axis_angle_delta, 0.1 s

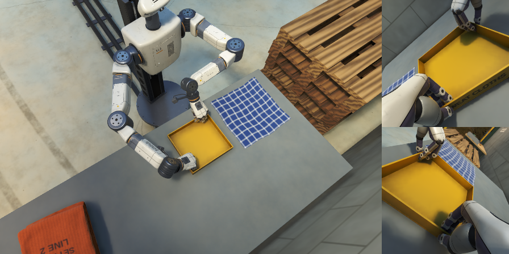R 650 -315 830, 0 0 -100, 15 99 0, 0, tips 15 39 124, 20 52 125, 5 52 125, -13 52 121, -28 51 109. L 502 -100 829, 0 -1 -100, -99 14 0, 0, tips 16 -38 125, 28 -50 126, 4 -52 124, -12 -52 122, -27 -52 109. Base. Camera 881 -526 2006, -28 29 -91, 68 73 2

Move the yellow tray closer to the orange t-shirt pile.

right position: 0.0 0.3 -0.2; gripper: 0.1; thumb: 0.4 3.3 -1.6; index: 0.0 -1.5 -0.7; middle: -0.1 -0.9 -0.4; ring: 0.1 -0.4 -0.2; little: 0.2 -0.4 -0.1
left position: 0.0 0.0 -0.3; rotation: 0.88 -0.47 -0.03 0.7; thumb: 0.6 -3.7 -2.0; index: -0.8 1.3 -0.6; middle: 0.0 0.4 -0.3; ring: 0.1 0.4 -0.1; little: 0.1 0.3 -0.1
base: 0.0 0.0 0.0
